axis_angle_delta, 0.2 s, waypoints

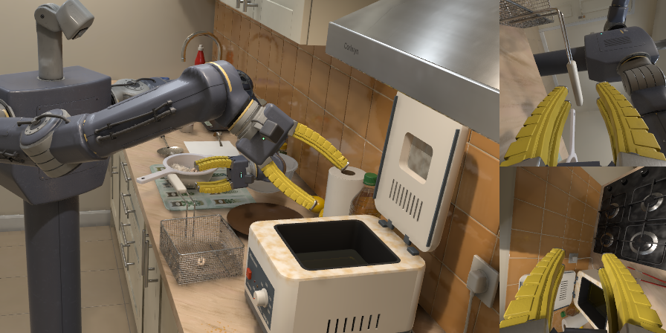R 927 -62 493, 69 47 -55, -27 -54 -79, 61. L 207 366 156, -48 -88 -6, -7 -3 100, 47. Camera 1429 -858 873, -60 72 -36, 74 66 8

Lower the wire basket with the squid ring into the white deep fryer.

right position: 0.0 0.0 0.0; gripper: 6.0
left position: -1.7 -0.3 -2.0; rotation: -0.36 0.63 -0.69 4.6; gripper: 4.6
